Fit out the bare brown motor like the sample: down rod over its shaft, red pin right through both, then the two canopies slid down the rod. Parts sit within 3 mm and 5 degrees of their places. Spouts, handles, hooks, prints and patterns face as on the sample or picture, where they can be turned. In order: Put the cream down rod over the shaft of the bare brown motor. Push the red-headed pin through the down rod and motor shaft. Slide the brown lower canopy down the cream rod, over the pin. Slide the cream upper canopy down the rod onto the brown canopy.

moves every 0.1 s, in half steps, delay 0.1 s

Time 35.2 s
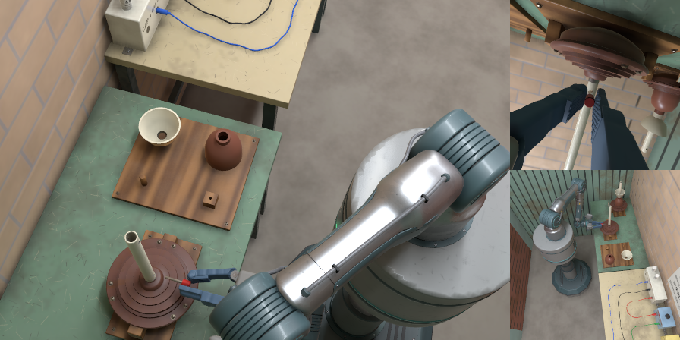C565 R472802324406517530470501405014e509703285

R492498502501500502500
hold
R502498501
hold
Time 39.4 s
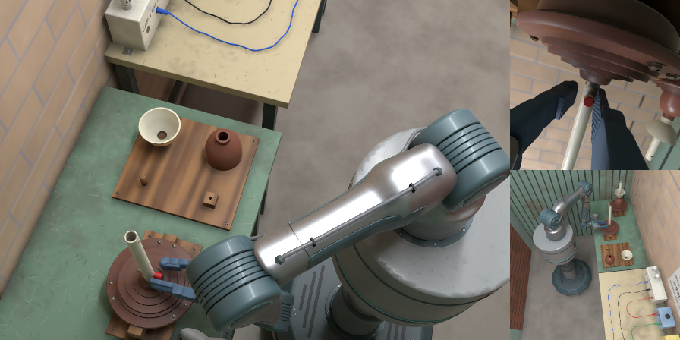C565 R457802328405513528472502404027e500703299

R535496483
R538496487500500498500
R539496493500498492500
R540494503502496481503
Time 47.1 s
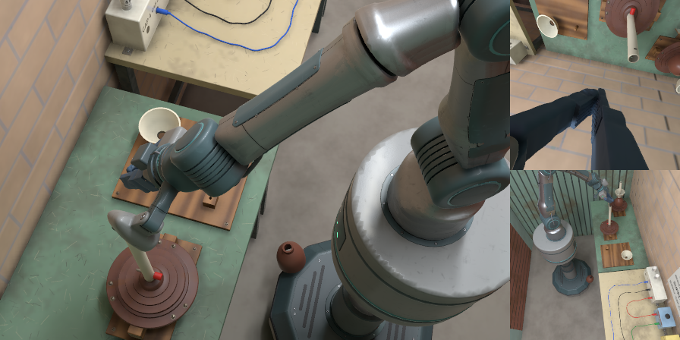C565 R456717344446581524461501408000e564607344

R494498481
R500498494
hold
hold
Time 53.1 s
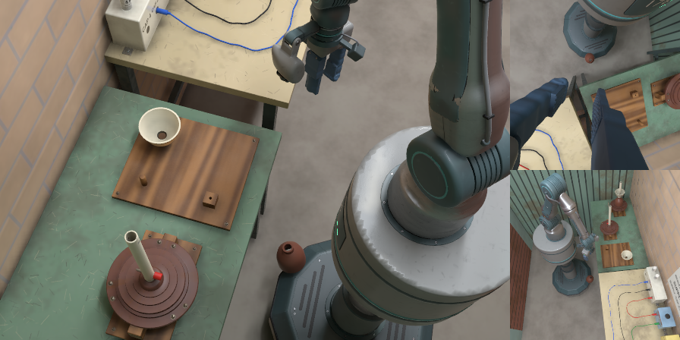C565 R540760418496598482424485437041e566614389

R545536517484538498500
R545536515487538498500
R542538515485538498500
R542538514485538499500
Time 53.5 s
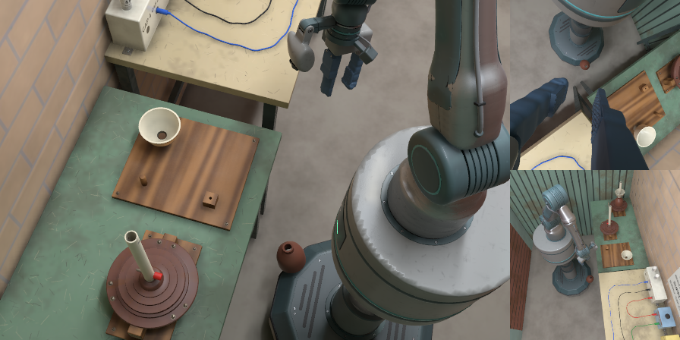C565 R549768422490595471409480465041e568620402

R542540515485538500500
R540540513487538500500
R536542512485538500500
R533544510485538501500
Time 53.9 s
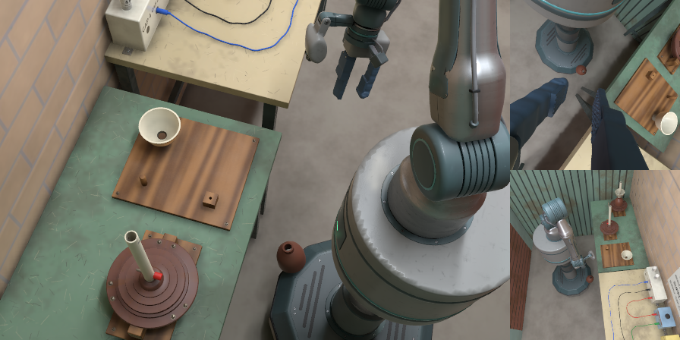C565 R557777426481592464403477493041e574628415

R533546508484538502500
R532548506484536501500
R528550504484536502500
R522552502484536503500
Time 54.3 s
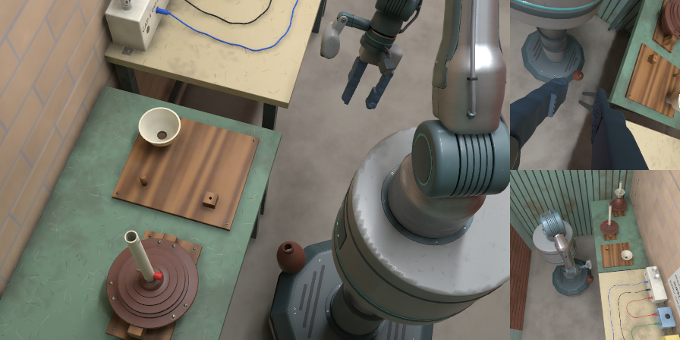C565 R563787428470587460405477521041e583639426

R520554501484538502500
R518556497482538503500
R515558494482536503503
R509562490482536504500
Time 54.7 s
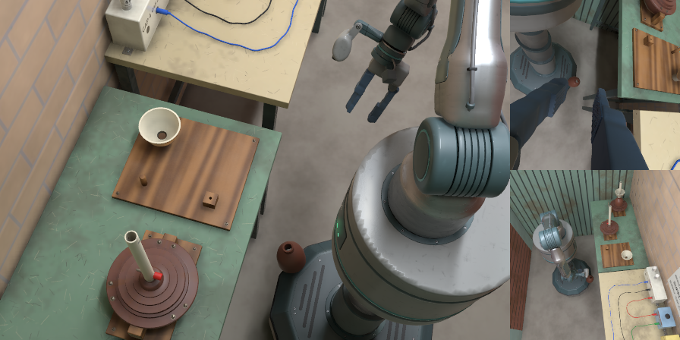C565 R567798428457580459415479548041e592652436

R504564490482536503504
R499568485479536504500
R495570480479534503500
R487576475478534503500
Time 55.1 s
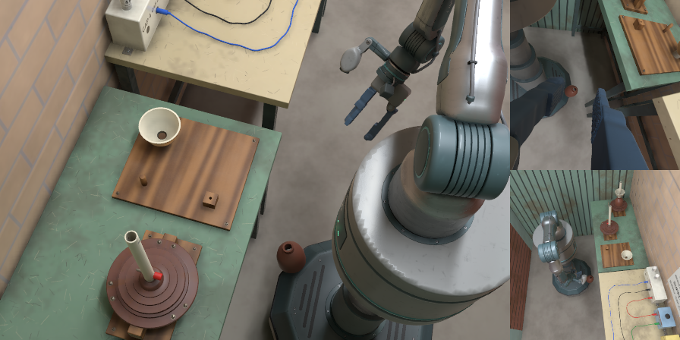C565 R567812426445573460430485570046e601668444

R480578470477534504505
R472584463476532504500
R464590456476532503503
R458594453476530503500
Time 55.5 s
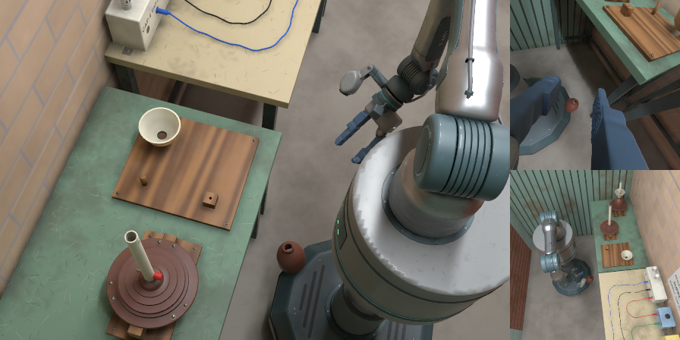C565 R563829421434564462448497585053e606690449

R455594451476528502500
R456592452478526501500
R459588452481522500504
R464574459486518499500
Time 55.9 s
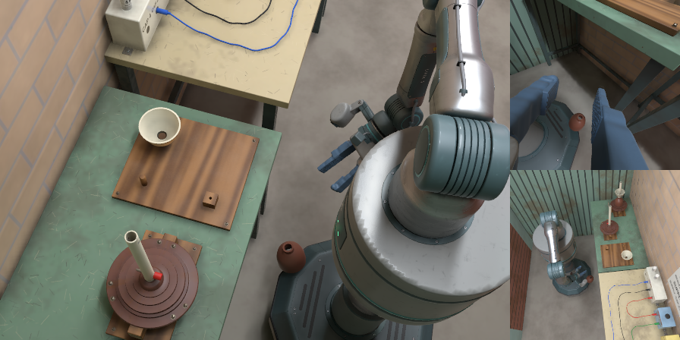C565 R554848411426557465465512593057e605716450

R472558468490514499500
R482538478494510498500
R490524488496508498500
R496510494
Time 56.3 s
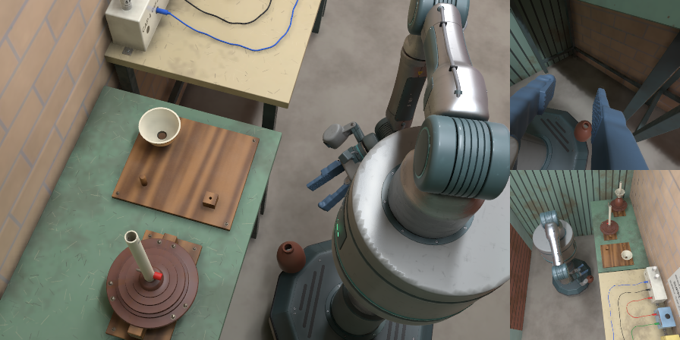C565 R548859406423555467473519594058e601732447

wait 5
R500498500
hold
hold
hold
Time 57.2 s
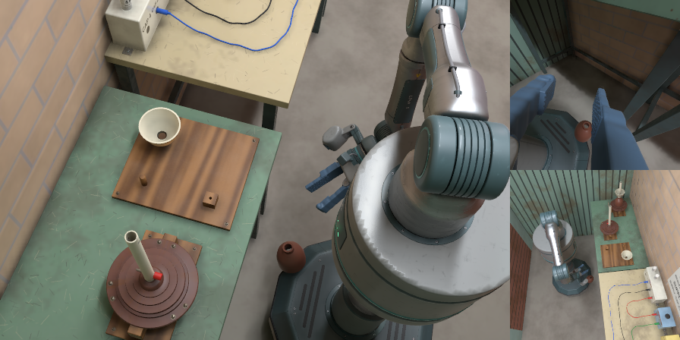C565 R548861405423555468475520595058e600733447

R500500498
R500504498e500508500
R500514498e500518500
R500524498e500526500
R500532500e500534500
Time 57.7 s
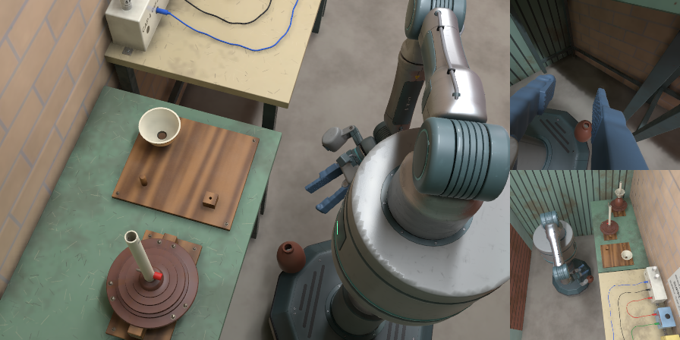C565 R548863405423555468475520595058e600735447

R500540500e500542500
R502548498e500550498
R502548498e500552498
R502548498e500552498
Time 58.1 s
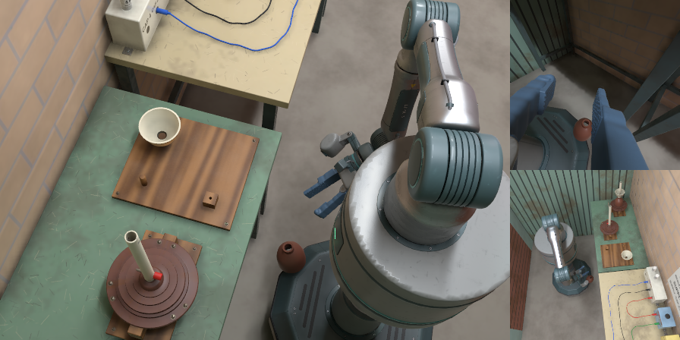C565 R548872405423555468475520595058e600743447

R500546500e500548500
R500546500e500548500
R500544500e500548500
R500544498e500548500
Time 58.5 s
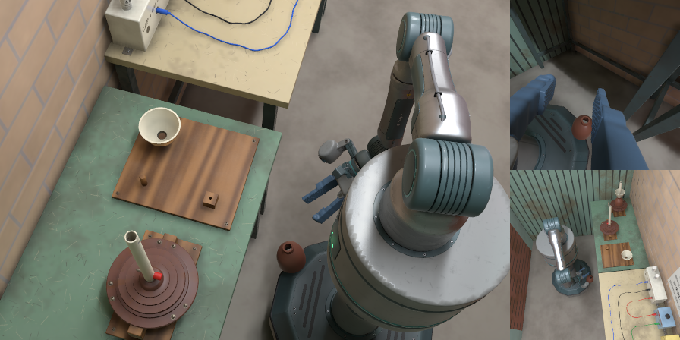C565 R548882406423555468475520595058e600753447

R500544498e500548500
R502546498e500548500
R502546498e500550500
R500546498e500550500
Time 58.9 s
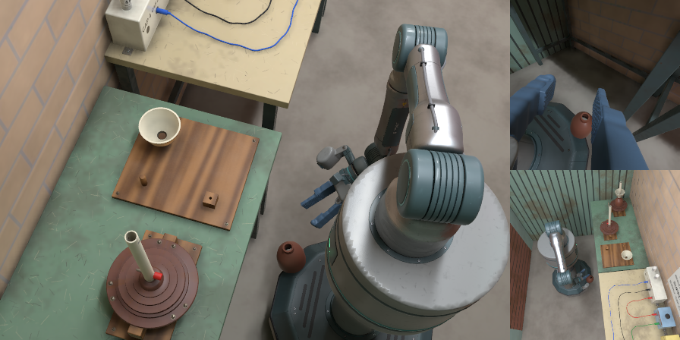C565 R548891405423555468475520595058e600763447

R500546500e500550500
R500548500e500550500
R502548500e500550500
R500546498e500550500
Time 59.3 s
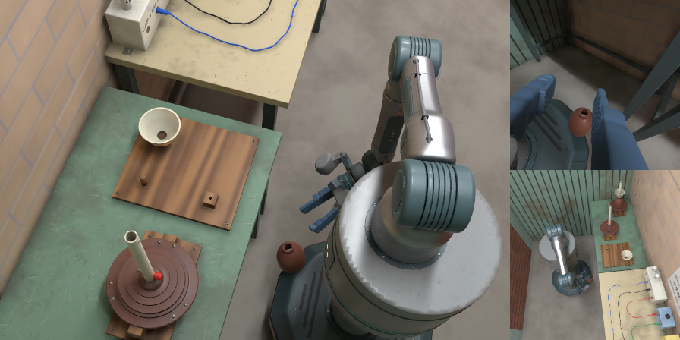C565 R548901406423555468475520595058e600773447

R500544498e500548500
R500544498e500548500
R502546500e500550498
R502540500e500542500
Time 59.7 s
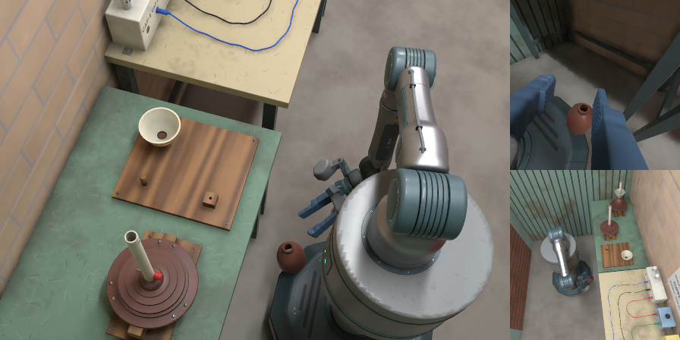C565 R548911405423555468475520595058e600782447

R500540500e500542500
R500542498e500546500
R500544498e500546500
R500542498e500546500
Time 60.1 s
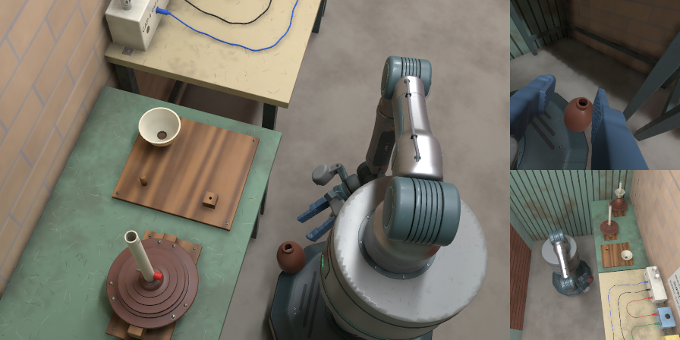C565 R548919406423555468475520595058e600791447

R500542498e500544500
R500542500e500544500
R500538500e500540502
R500530500e500534504
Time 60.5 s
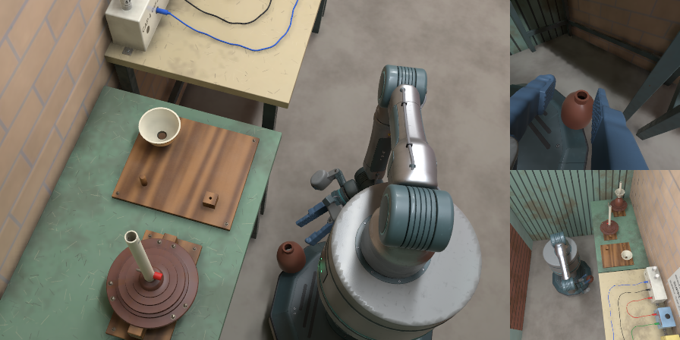C565 R548929405423555468475520595058e600800447

R502520498
R502510500e502514500
hold
R500502498
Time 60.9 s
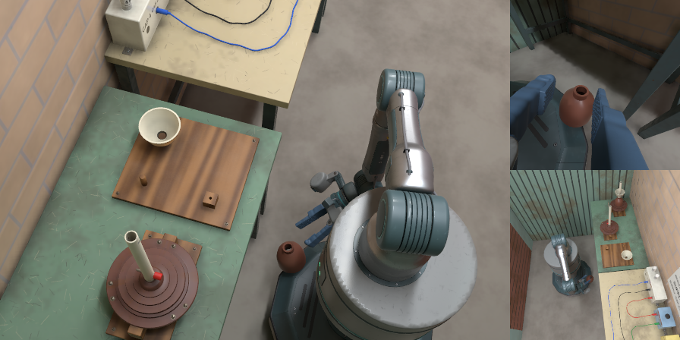C565 R548933406423555468475520595058e600805447

hold
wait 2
R492508494
R482518490500500500497
R472530483
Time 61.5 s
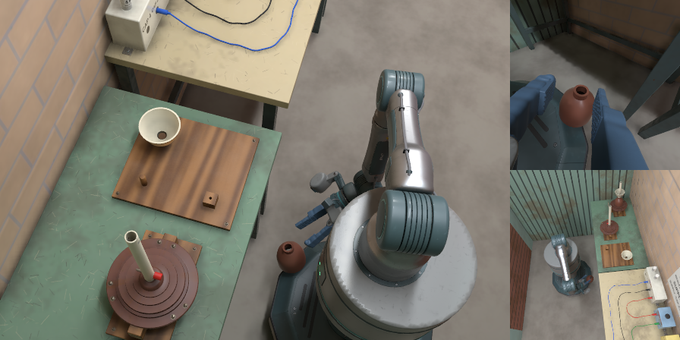C565 R548933405423555468475520595058e600806447

R465538481500500500495
R461542475
R461540477500502500497
R469532481
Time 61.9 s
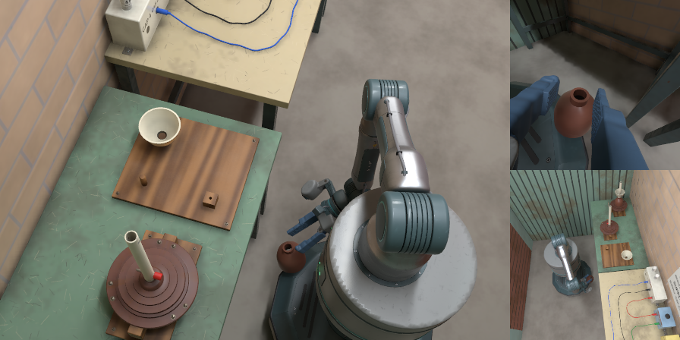C565 R541941402423555467475520595053e591814445

R479522485
R488514489
R492508492
R496502494
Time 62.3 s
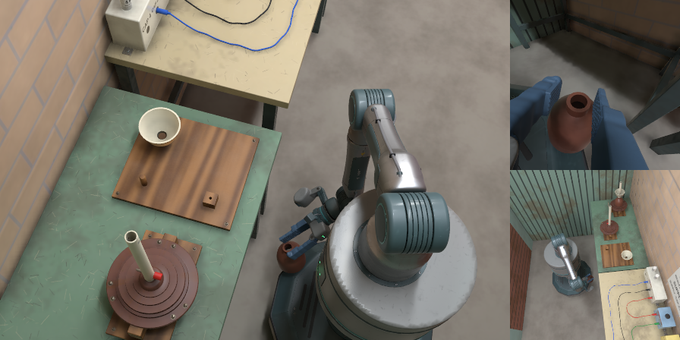C565 R536946398423555468475520595050e585820443

hold
hold
hold
R498500498500500500495
R496502496500500500492
